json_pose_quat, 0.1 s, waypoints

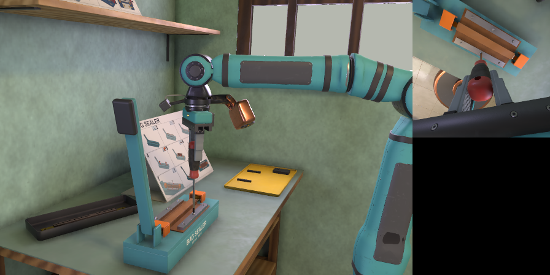R 461 231 1044, 0 0 -100, 86 -52 0, 31. Camera -184 1004 1305, 61 -77 -21, -78 -63 3
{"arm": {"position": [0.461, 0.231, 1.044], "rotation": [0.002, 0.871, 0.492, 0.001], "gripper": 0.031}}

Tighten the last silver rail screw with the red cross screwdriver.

{"arm": {"position": [0.463, 0.231, 1.051], "rotation": [0.004, 0.683, 0.730, 0.000], "gripper": 0.022}}
